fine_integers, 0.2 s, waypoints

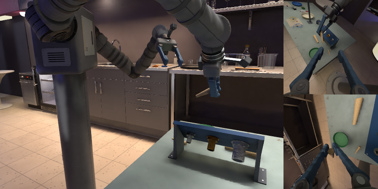R 606 -221 205, 28 54 -79, -38 -70 -61, 11. L 481 -32 303, 13 -83 -54, -97 -23 11, 54. Camera 343 -925 360, -1 97 -22, 100 0 -2
60627,-22101,20486,-24231,6069,-1987,1096,48091,-3228,30306,18346,-13627,8980,5395

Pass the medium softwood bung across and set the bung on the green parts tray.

60349,-21176,20834,-22822,8093,-976,33,52481,-7745,27700,19653,-13962,9105,5395
